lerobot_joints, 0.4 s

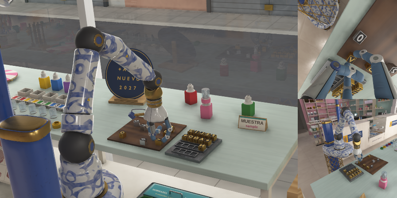R joints -9 25 -27 115 16 43 -26, 459 -95 36, 0 0 -100, 100 -3 0, 36, tips 0 28 103, 23 13 147, -20 11 147. Torso joints 528. Base. Camera -1085 -830 938, 83 41 -39, 41 -91 -9
{"j1.pos": -8.7, "j2.pos": 25.3, "j3.pos": -26.6, "j4.pos": 114.8, "j5.pos": 16.5, "j6.pos": 43.5, "j7.pos": -26.2, "grip.pos": 25, "thumb_x.pos": 0.0, "thumb_y.pos": 28.2, "thumb_z.pos": 102.7, "index_x.pos": 23.1, "index_y.pos": 12.9, "index_z.pos": 146.6, "middle_x.pos": -19.7, "middle_y.pos": 11.2, "middle_z.pos": 146.8, "t1.pos": 527.7, "forward.pos": 0.0, "left.pos": 0.0, "turn_left.pos": 0.0}

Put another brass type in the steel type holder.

{"j1.pos": -8.6, "j2.pos": 25.3, "j3.pos": -26.5, "j4.pos": 114.9, "j5.pos": 16.6, "j6.pos": 43.3, "j7.pos": -26.3, "grip.pos": 19, "thumb_x.pos": 0.0, "thumb_y.pos": 28.4, "thumb_z.pos": 101.9, "index_x.pos": 15.0, "index_y.pos": 8.9, "index_z.pos": 146.6, "middle_x.pos": -14.7, "middle_y.pos": 8.2, "middle_z.pos": 146.8, "t1.pos": 527.7, "forward.pos": 0.0, "left.pos": 0.0, "turn_left.pos": 0.0}
